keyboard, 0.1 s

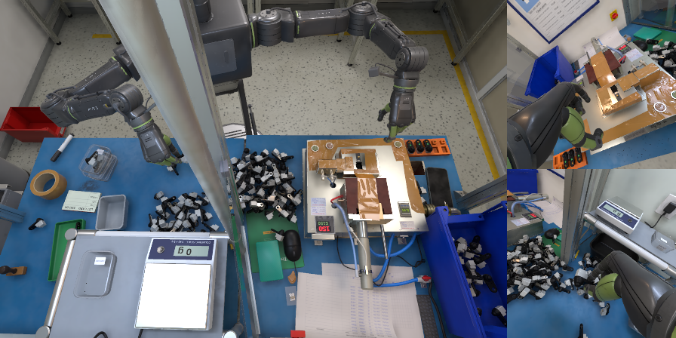R -258 780 393, 30 95 6, 23 -1 -97, 0, tips 16 38 124, 17 55 126, 6 45 65, -10 42 58, -22 41 52. L 395 800 497, -8 100 0, -6 0 100, 40, tips 16 -9 116, 15 -85 117, 7 -43 74, -10 -40 66, -21 -39 59. Base. Camera 1014, -3 91 41, 100 3 0

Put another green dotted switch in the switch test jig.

R> d3 r1 w1 L> d3 f1 w1 x1 B 2 17 -0.1
